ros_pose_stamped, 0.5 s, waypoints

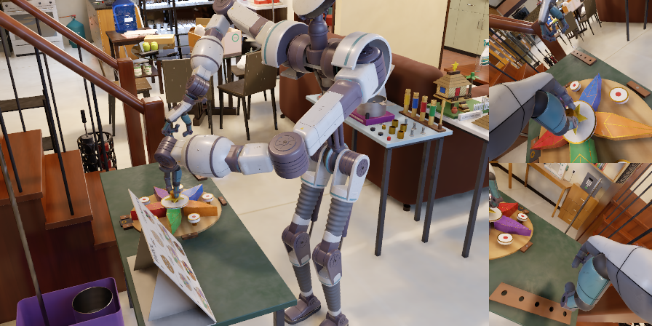R 380 -541 965, 0 1 -100, 95 -32 0, 23, tips 24 28 133, 25 89 135, 8 55 93. L 605 -222 901, 0 0 -100, 37 93 0, 17, tips 24 -40 153, 30 -77 154, 5 -78 154. Camera 1435 1262 1819, -56 -70 -43, -77 64 -3
right_pose: {position: {x: 0.3795, y: -0.5407, z: 0.9650}, orientation: {x: -0.811, y: -0.585, z: -0.002, w: 0.002}}
right_gripper: {position: 0.0233}
right_thumb: {thumb_x: 0.0238, thumb_y: 0.0280, thumb_z: 0.1333}
right_index: {index_x: 0.0248, index_y: 0.0888, index_z: 0.1355}
right_middle: {middle_x: 0.0083, middle_y: 0.0545, middle_z: 0.0926}
left_pose: {position: {x: 0.6055, y: -0.2219, z: 0.9006}, orientation: {x: -0.189, y: -0.982, z: 0.000, w: 0.001}}
left_gripper: {position: 0.0169}
left_thumb: {thumb_x: 0.0237, thumb_y: -0.0404, thumb_z: 0.1527}
left_index: {index_x: 0.0303, index_y: -0.0773, index_z: 0.1544}
left_middle: {middle_x: 0.0047, middle_y: -0.0781, middle_z: 0.1538}

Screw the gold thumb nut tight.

right_pose: {position: {x: 0.3802, y: -0.5414, z: 0.9649}, orientation: {x: -0.811, y: -0.585, z: -0.001, w: 0.003}}
right_gripper: {position: 0.0231}
right_thumb: {thumb_x: 0.0238, thumb_y: 0.0277, thumb_z: 0.1333}
right_index: {index_x: 0.0245, index_y: 0.0888, index_z: 0.1354}
right_middle: {middle_x: 0.0081, middle_y: 0.0547, middle_z: 0.0919}
left_pose: {position: {x: 0.6096, y: -0.2230, z: 0.9010}, orientation: {x: -0.632, y: -0.775, z: -0.001, w: 0.004}}
left_gripper: {position: 0.0013}
left_thumb: {thumb_x: 0.0225, thumb_y: -0.0671, thumb_z: 0.1427}
left_index: {index_x: 0.0292, index_y: -0.0584, index_z: 0.1475}
left_middle: {middle_x: 0.0058, middle_y: -0.0703, middle_z: 0.1507}
